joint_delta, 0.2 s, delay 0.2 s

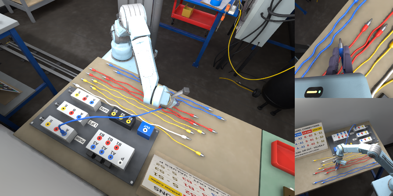R joints -42 44 3 80 26 81 38, 388 511 50, -53 49 -69, 66 75 3, 12. Torso joints 413. Camera 833 500 665, -54 -17 -82, -43 90 9

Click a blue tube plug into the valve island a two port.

R489476448404326569515495
